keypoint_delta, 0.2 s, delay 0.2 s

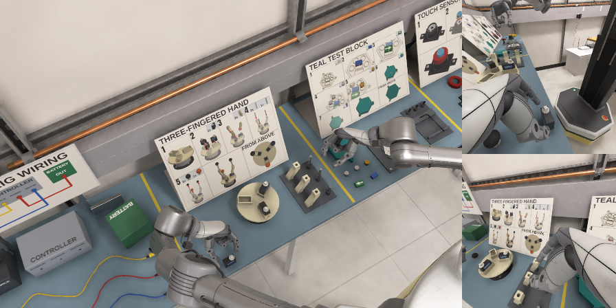R 253 1213 715, -52 77 -37, -58 0 81, 17, tips 15 27 134, 16 74 135, 7 47 80, -11 43 71. L -83 1356 459, 25 87 -44, -86 -1 -51, 31, tips 13 -18 134, 16 -84 135, 7 -47 80, -11 -44 71. Camera 1407, -4 85 52, 100 5 0

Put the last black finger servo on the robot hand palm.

R500500500503500496497500504t500500500i500500500m500500500r500500500 L507516489503500502495500498t500501500i500499500m500500500r500500500
